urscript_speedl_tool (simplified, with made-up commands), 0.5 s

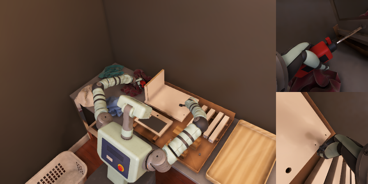R 303 1308 1122, 0 100 0, 49 0 87, 0, tips 12 35 104, 18 41 105, 4 41 105. L -81 1306 1443, 32 95 -5, -63 17 -76, 17, tips 9 -17 107, 18 -51 100, 4 -41 98. Base. Camera 1373, -6 69 72, 100 9 0

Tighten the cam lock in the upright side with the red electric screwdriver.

right: speedl(in_tool([0.000, 0.000, 0.000, 0.00, 0.00, 0.00]), a=5)
right: rq_move(255)
right: set_thumb([-0.001, -0.002, 0.002])
right: set_index([0.000, 0.003, 0.001])
right: set_middle([0.000, 0.000, 0.000])
left: speedl(in_tool([0.006, -0.001, 0.001, 0.00, 0.00, 0.00]), a=5)
left: rq_move(251)
left: set_thumb([0.000, 0.000, 0.000])
left: set_index([0.000, 0.000, 0.000])
left: set_middle([0.000, 0.000, 0.000])
set_base([0.000, 0.000, 0.000])
